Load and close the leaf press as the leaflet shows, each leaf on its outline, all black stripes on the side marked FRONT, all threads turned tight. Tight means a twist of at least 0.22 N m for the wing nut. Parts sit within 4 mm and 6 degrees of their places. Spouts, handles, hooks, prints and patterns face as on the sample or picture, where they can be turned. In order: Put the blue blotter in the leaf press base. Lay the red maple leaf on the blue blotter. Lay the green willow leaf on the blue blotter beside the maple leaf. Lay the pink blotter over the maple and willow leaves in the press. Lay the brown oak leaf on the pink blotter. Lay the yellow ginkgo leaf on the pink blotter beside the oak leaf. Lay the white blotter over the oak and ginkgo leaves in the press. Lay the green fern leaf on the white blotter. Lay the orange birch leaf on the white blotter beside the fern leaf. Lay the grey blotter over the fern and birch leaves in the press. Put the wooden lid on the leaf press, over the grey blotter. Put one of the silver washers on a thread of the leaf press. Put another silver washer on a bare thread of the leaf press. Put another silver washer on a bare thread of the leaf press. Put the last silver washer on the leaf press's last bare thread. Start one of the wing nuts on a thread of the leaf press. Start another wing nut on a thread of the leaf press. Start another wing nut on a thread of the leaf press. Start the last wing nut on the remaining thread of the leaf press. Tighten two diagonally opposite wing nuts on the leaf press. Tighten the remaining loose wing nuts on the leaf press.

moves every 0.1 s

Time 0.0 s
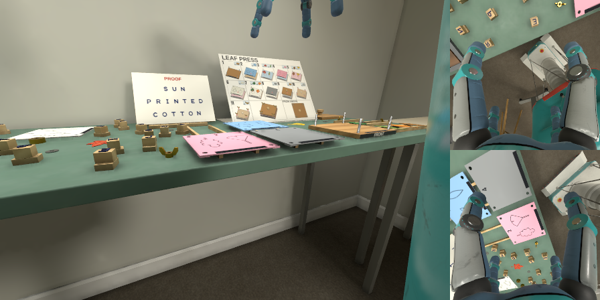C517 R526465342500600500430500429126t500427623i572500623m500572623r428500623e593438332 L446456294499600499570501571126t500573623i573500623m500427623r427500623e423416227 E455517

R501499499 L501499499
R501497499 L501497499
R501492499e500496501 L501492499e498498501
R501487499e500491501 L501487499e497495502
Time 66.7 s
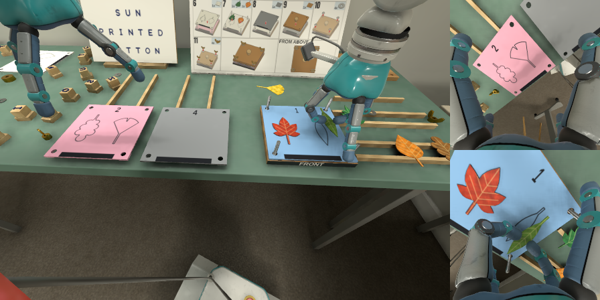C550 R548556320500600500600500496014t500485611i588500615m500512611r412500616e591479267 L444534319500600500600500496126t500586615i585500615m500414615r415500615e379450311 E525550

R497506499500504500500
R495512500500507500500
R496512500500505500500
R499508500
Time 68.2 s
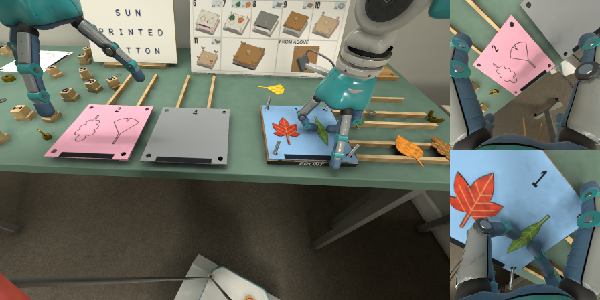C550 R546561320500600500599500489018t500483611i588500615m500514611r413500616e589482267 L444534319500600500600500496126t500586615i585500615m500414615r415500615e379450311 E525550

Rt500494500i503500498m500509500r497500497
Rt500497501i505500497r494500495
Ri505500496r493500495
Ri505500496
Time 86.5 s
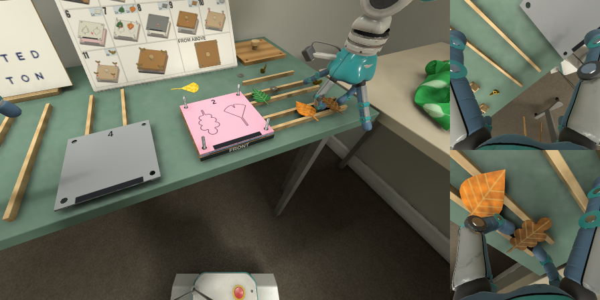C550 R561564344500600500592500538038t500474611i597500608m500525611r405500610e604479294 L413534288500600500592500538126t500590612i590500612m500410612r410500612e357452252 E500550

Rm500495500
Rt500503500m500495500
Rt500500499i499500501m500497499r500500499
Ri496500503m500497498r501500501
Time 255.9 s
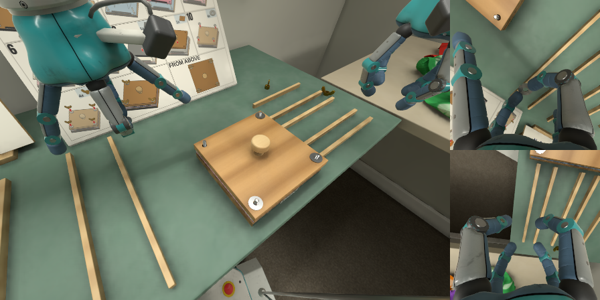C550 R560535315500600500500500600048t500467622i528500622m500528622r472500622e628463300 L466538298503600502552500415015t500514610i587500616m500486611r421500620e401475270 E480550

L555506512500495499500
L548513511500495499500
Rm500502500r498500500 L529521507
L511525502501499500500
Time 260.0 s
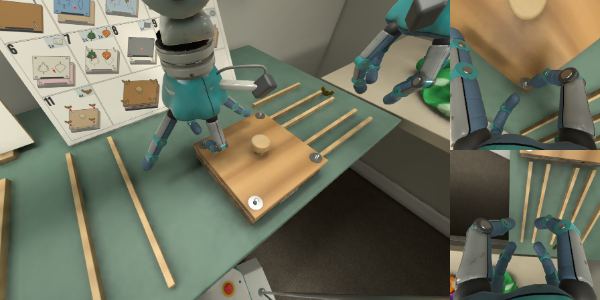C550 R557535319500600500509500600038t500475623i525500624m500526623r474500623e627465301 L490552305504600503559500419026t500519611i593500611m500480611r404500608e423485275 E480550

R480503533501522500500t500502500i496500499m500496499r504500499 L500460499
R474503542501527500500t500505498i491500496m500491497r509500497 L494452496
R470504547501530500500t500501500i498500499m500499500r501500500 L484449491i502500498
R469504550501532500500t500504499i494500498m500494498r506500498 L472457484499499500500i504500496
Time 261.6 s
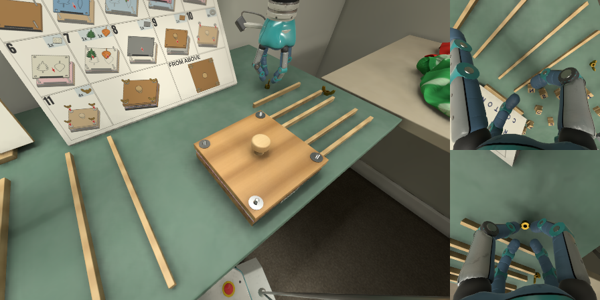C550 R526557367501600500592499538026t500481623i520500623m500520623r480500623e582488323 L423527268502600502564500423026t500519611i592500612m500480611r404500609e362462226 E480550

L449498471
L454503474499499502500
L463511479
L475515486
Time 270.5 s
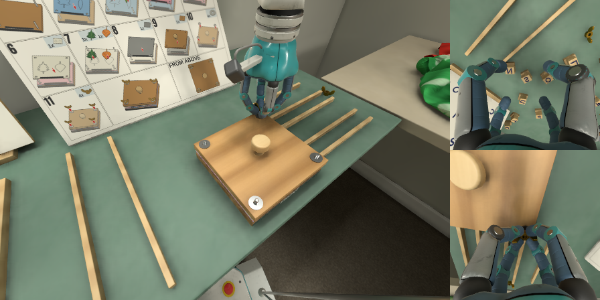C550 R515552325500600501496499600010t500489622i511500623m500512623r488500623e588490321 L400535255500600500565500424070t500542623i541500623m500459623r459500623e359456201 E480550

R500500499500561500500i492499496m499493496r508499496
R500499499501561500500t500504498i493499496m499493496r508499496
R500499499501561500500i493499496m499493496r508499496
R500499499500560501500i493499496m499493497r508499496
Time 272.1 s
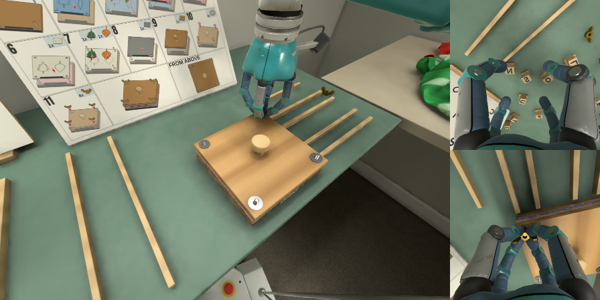C550 R516552325500600499450500413010t500489622i511500622m500512623r488500622e586508312 L400535255500600500565500424070t500542623i541500623m500459623r459500623e359456201 E480550

R500499500501561500500e500502499
R500499499500556500500
R500499500500536500500
hold
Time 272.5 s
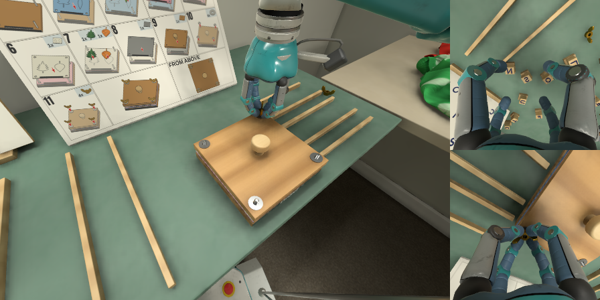C550 R516552325500600500408500461010t500489622i511500622m500512623r488500622e586511310 L400534255500600500565500424070t500542623i541500623m500459623r459500623e359456201 E480550

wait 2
Ri492499497r507499497
Rt500503499i494499498m500495498r505499498
Rt500501499i498500499m500498499r502500499
Rt500499500i501500500m500501500r499500500
Rt500498500i502500500m500502500r498500500
hold
R500499499500501500500
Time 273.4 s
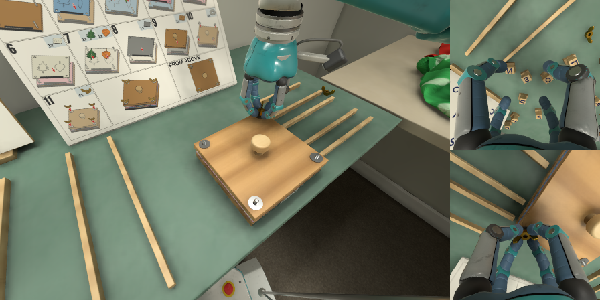C550 R516552325500600500408500461014t500487623i514500623m500514623r486500623e586511310 L400534255500600500565500424070t500542623i541500623m500459623r459500623e359456200 E480550

hold
Ri500500499
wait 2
R500489500 L491499494500497500500t500492500i492500500m500508500r508500500
R501477500 L480500488500495500500t500488500i488500500m500512500r512500500
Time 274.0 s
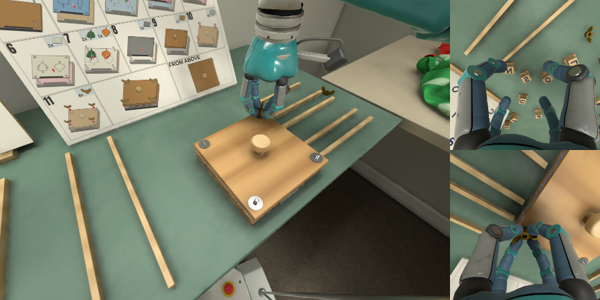C550 R516552325500600499408500462014t500487623i514500622m500514623r486500623e586510310 L400534255500600500565500424070t500542623i541500623m500459623r459500623e359455199 E480550

R503463499500498500500e505474516 L468500481500492500500t500488500i488500500m500512500r512500500
R508455497500495500500t500499500m500501500e512454524 L459501475500489500500t500488500i488500500m500512500r512500500
R523455494500489500500i501500501e527447519 L452501471500487500500t500489500i488500500m500512500r512500500
R538461490500481500500r499500500e542448507 L448502469500486500500t500488500i488500500m500512500r512500500
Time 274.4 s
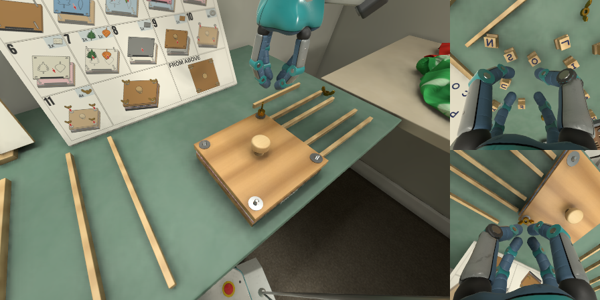C550 R520534324500600500411500454015t500486623i514500622m500514623r486500623e592494318 L382536244500600500577500436039t500525623i527500623m500473623r473500623e362446184 E480550

R550475487499474500500t500499500m500501500e552457492 L448501468500486501500t500498500i496500499m500504499r504500499
R555488486499471500500 L448501468500486501500t500494498i491500497m500509497r509500497
R558496485499470500500 L447502469500486500500t500499500i498500500m500501500r502500500
R556499485500470500500 L447502469500486500500t500495498i494500498m500506498r506500498
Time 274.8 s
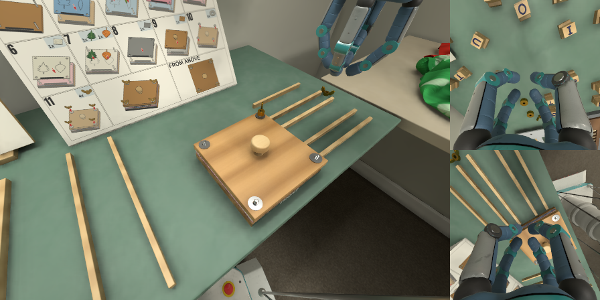C550 R543527318499600500437500422017t500485623i515500623m500515623r485500623e615479310 L359537231500600500589500454023t500518622i518500622m500482622r482500622e367439174 E480550

R548506487500474499500e543477464 L446501468500486501500t500496499i493500498m500506498r506500498
R537513490500480499500e531486469 L446501468500486501500t500501500i500500501m500499500r500500501
R522516495499488500500 L447502469500485500500t500499500i497500499m500502499r503500499
R509515499500495500500 L447502470500485500500t500501502i503500502m500498502r498500502
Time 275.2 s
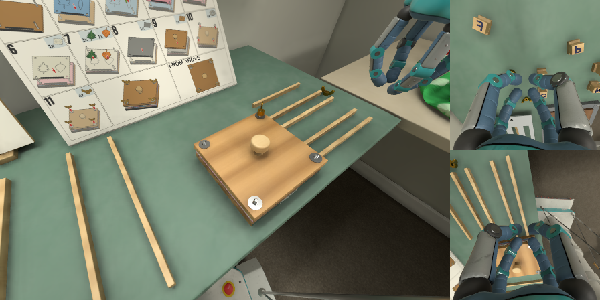C550 R559532315500600500463500407017t500485623i515500623m500515623r485500623e630471298 L336538218500600500597500474020t500517622i515500622m500484621r485500622e368438172 E480550

R502509500 L447505469500486500500t500499500i498500499m500501500r501500499
L449509470500487501500t500497499i494500498m500505499r505500498
L456520474500488501500t500499500i500500501m500499500r500500501
L467532480500491501500t500497499i497500499m500503499r504500499
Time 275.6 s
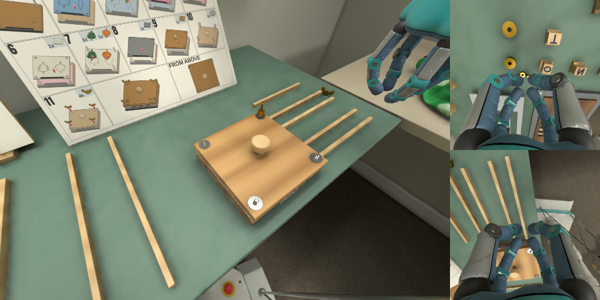C550 R560535315500600500464500407017t500485623i515500623m500515623r485500623e630472297 L315544205501600500600500494015t500515622i512500621m500486621r487500621e364445177 E480550

L480534488500495501500t500502501i505500502m500497502r496500502
L491529494t500502501
L497519498e495514511
L499509499
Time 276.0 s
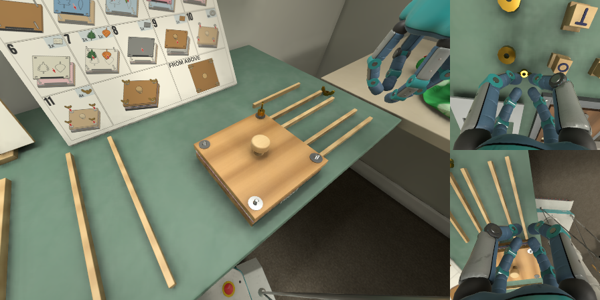C550 R560535315500600500464500407017t500485623i515500623m500515623r485500623e630472297 L309557202500600500600500498019t500516623i516500623m500484623r484500623e361456182 E480550

L500503501500499500500
hold
L500500500500500500500
hold
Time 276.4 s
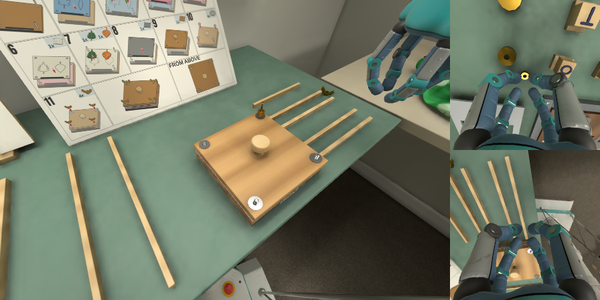C550 R560535315500600500464500407017t500485623i515500623m500515623r485500623e630473297 L309558202500600500600500499020t500517623i517500623m500484623r484500623e361456183 E480550

hold
hold
L501507500500499500500
L501514500500498500500
L500515500
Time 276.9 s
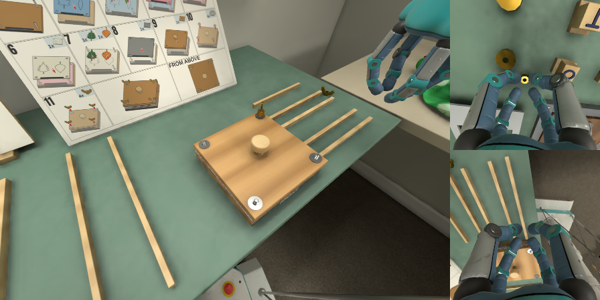C550 R560535315500600500464500407017t500485623i515500623m500515623r485500623e630473297 L309560202500600500600500500020t500517623i517500623m500484623r484500623e360459184 E480550

L500512499
hold
L500501500
hold
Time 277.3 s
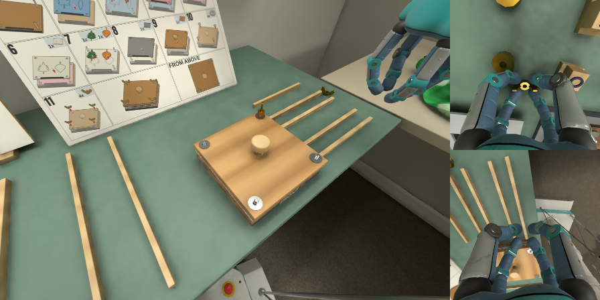C550 R560535315500600500464500407017t500485623i515500623m500515623r485500623e630473297 L309565202500600500600500501020t500517623i516500623m500484623r484500623e360461185 E480550

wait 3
L500500500t500496500i497500500m500504500r503500500
Li496500500m500505500r504500500
Lt500495500r504500500
L501500499t500495500i496500500m500505500r505500500
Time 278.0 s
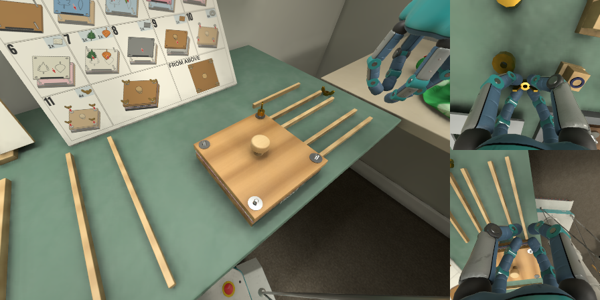C550 R560535315500600500464500407017t500485623i515500623m500515623r485500623e630473297 L309565202500600500600500501014t500513623i514500623m500486623r486500623e360462185 E480550

Lt500497500i496500500m500501500r505500500
Lt500501500i495500500r500500499
Lt500497498i496500498m500505497r504500497
Lt500493496i492500495m500511494r509500495
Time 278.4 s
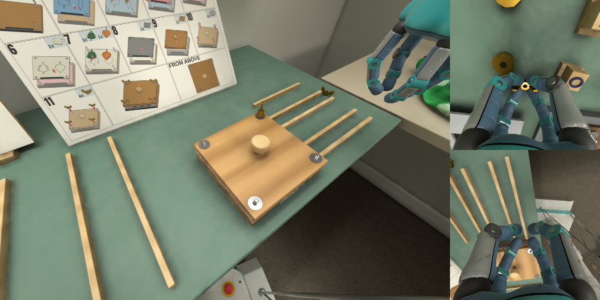C550 R560535315500600500464500407017t500485623i515500623m500515623r485500623e630473297 L309565202500600500600500501012t500512623i511500624m500487624r487500623e360461185 E480550

Lm500510495
Lt500494497m500509496
Li494500497
hold
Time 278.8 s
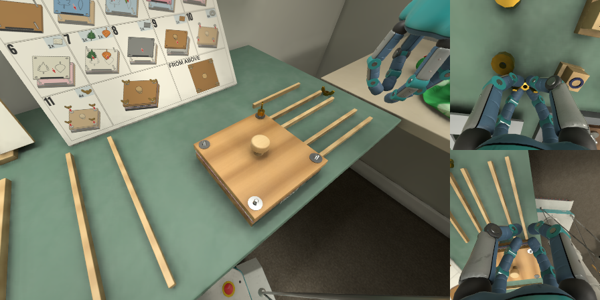C550 R560535315500600500464500407017t500485623i515500623m500515623r485500623e630473297 L309565202500600500600500501009t500511623i511500622m500488623r488500623e360462185 E480550

hold
L500501500
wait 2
Rt500495500i505500500m500505500r495500500 L500490500
L500478500
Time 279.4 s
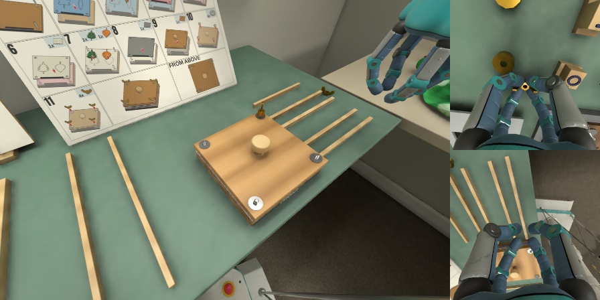C550 R560535315500600500464500407018t500484623i515500623m500516623r484500623e630473297 L309564202500600500600500501009t500511623i511500622m500488623r488500623e360461185 E480550

Rm500504500 L502463501500499500500
L507454503500497500500
L518452509500491500500
L530458517500486500500
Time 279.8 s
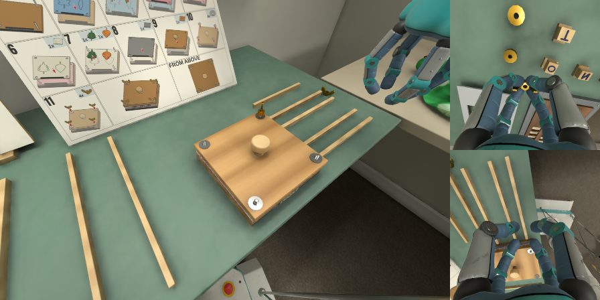C550 R560535315500600500464500407026t500480623i520500623m500519623r480500623e630473297 L313546204500600500600500507009t500511623i511500622m500488623r488500623e364447178 E480550

L541471523501481500500
L549484527501477500500
L553494530500475499500
L553499530500475499500
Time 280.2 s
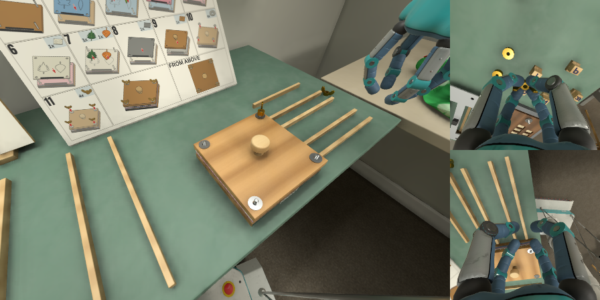C550 R560535315500600500464500407026t500480623i520500623m500520623r480500623e630473297 L332538215499600500593501537009t500511623i511500622m500488623r488500623e369438172 E480550

L554500530500474499500
L554499529501474500500
L554499529501474500500
L553500530500475499500
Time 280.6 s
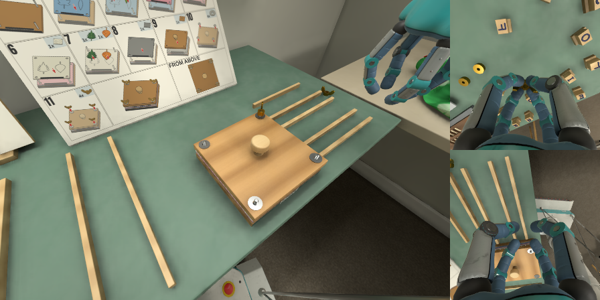C550 R560535315500600500464500407026t500480623i520500623m500520623r480500623e630473297 L358538230499600500570500572009t500511623i511500622m500488623r488500623e368438173 E480550

L553500531500474499500
L553500530500474499500
L553499529501475500500m499509496
L553499529501475500500m499509496e487523533
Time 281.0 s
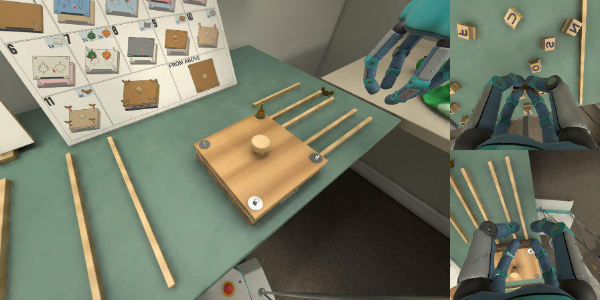C550 R560535315500600500464500407026t500480623i520500623m500520623r480500623e630473297 L381538243500600500539500592009t500511623i511500622m500488623r488500623e363446182 E480550

L553499529500474499500m499509496e488524541
L553499530500474499500m499509496
L554500530500474500500m499509496
L553500529500474500500m498509496
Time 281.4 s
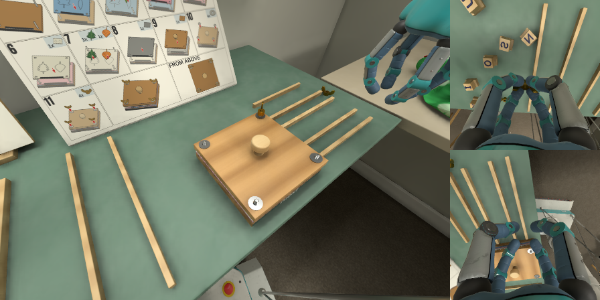C550 R560535315500600500464500407026t500480623i520500623m500520623r480500623e630472297 L404538256500600500503500600009t500511623i511500622m500488623r488500623e359458202 E480550

L553499529500474500500m498509496
L553499530500475500500m498509496e514530564
L554499530500475499500m498509496e522527564
L554499529500474499500m498509496e528524561
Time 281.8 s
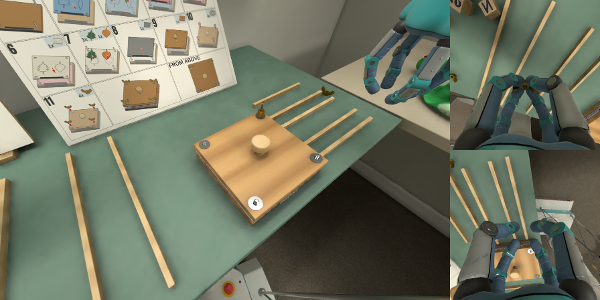C550 R560535315500600500464500407026t500480623i520500623m500520623r480500623e630472297 L427538269500600500466500594009t500511623i511500622m500488623r488500623e364471229 E480550

L554499528500474500500m498509495
L553499528501475500500m498509495
L553499529501475500500m498509495
L554499530500475500500m498509496
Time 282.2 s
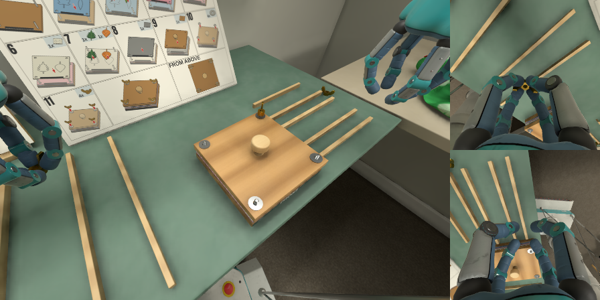C550 R560535315500600500464500407026t500480623i520500623m500520623r480500623e630472297 L450538282500600500434500575009t500511623i511500622m500488623r488500623e380480253 E480550

L554499529500475499500m498509496
L554498529500475499500m498509496
L553498528500475500500m498509495
L553499529501475500500m498509495
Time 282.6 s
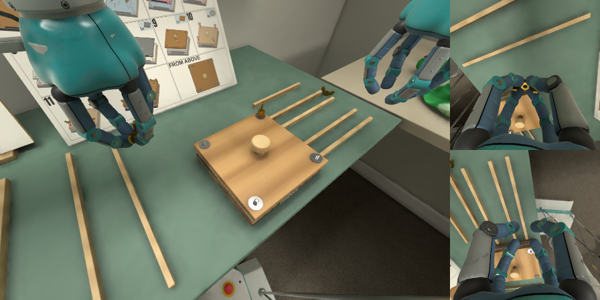C550 R560535315500600500464500407026t500480623i520500623m500520623r480500623e630472297 L473538295500600499411500546009t500511623i511500622m500488623r488500623e402485268 E480550

L551502528501477500500m498509495
L545505525501479500500m498509496
L530513516501485500500i494500497m498509496
L516519508501492499500m498509496
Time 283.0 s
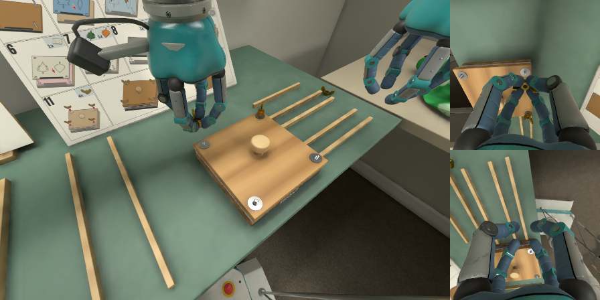C550 R560535315500600500464500407026t500480623i520500623m500520623r480500623e630472297 L489542304500600500402500521009t500511623i511500622m500488623r488500623e422487274 E480550

L506516503m498509495
L501509500500500500500m498509495
L500504499m498509495
L500501499500500500500m498509495
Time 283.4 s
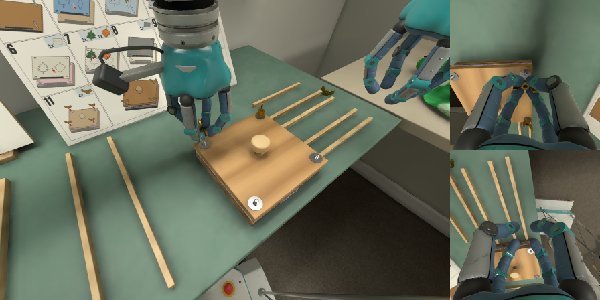C550 R560535315500600500464500407026t500480623i520500623m500520623r480500623e630472297 L490546305500600500402500520009t500511623i511500622m500488623r488500623e424490274 E480550

Lm498509496
Lm498509496
Lm498509496
Lm498509495
